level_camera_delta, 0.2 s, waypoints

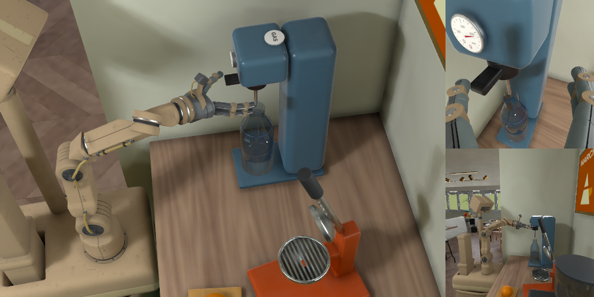R -35 1141 989, 80 24 55, 57 -1 -82, 106, tips 0 -63 122, 10 62 123, -10 61 123. Camera 1540, -4 81 59, 100 5 0

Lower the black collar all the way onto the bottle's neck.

R512503502t500500500i500500500m500500500
